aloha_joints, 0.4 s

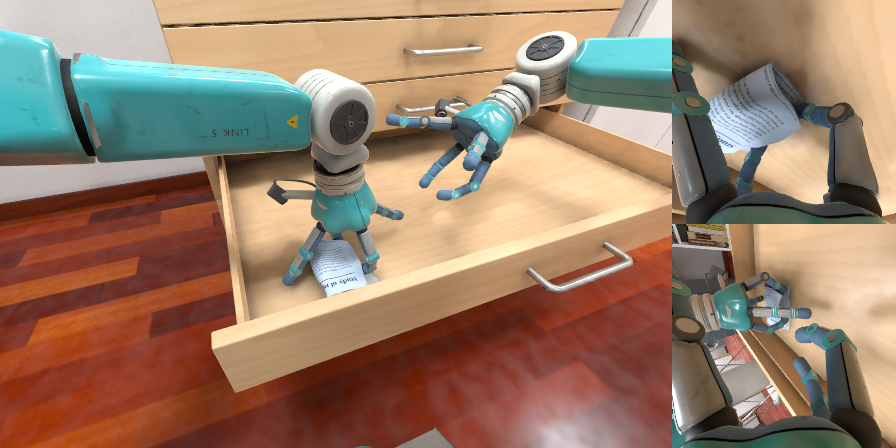R joints 34 61 -16 93 113 -77 136, 460 -286 385, -12 80 -59, -63 -52 -57, 114, tips 0 -102 102, 24 0 123, 0 25 123, -101 0 104. L joints 89 -4 -75 57 -122 72 94, 451 -157 294, 3 -14 -99, 97 24 -1, 49, tips 0 26 123, 100 0 105, 0 -37 123, -98 0 107. Torso joints 17. Camera 163 -29 607, 72 -27 -64, -34 -94 0
[1.548, -0.066, -1.306, 0.988, -2.137, 1.258, 1.638, 0.39, 0.000, 0.026, 0.123, 0.100, 0.000, 0.105, 0.000, -0.037, 0.123, -0.098, 0.000, 0.107, 0.592, 1.057, -0.281, 1.625, 1.964, -1.340, 2.381, 0.90, 0.000, -0.102, 0.102, 0.024, 0.000, 0.123, 0.000, 0.025, 0.123, -0.101, 0.000, 0.104, 0.017]

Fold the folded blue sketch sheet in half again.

[1.541, -0.066, -1.300, 0.931, -2.167, 1.250, 1.735, 0.42, 0.000, 0.035, 0.127, 0.101, 0.000, 0.104, 0.000, -0.031, 0.125, -0.101, 0.000, 0.103, 0.595, 1.059, -0.281, 1.625, 1.966, -1.341, 2.382, 0.91, 0.000, -0.103, 0.102, 0.025, 0.000, 0.123, 0.000, 0.025, 0.123, -0.101, 0.000, 0.103, 0.016]
